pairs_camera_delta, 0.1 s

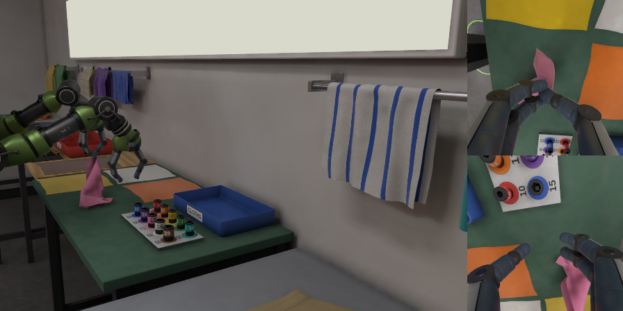R -342 65 1405, -4 96 27, -87 10 -48, 39, tips 0 -29 145, 12 28 147, -12 27 147. L -505 -5 1567, -1 98 22, 84 -11 53, 0, tips 0 0 141, 12 -5 143, -12 0 146. Base. Camera 487, 0 -98 -21

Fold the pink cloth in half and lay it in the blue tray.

R: position x=-5 y=+7 z=+5 rotation rx=-1.4 ry=-0.3 rz=-0.9 grip=+1 thumb thumb_x=+0 thumb_y=+0 thumb_z=+0 index index_x=+0 index_y=+0 index_z=+0 middle middle_x=+0 middle_y=+0 middle_z=+0 | L: position x=-1 y=+10 z=+21 rotation rx=+0.1 ry=+0.0 rz=-0.2 thumb thumb_x=+0 thumb_y=-14 thumb_z=-8 index index_x=+0 index_y=+9 index_z=-4 middle middle_x=+0 middle_y=+19 middle_z=-11 | base forward=+0 left=+0 turn_left=+0.0
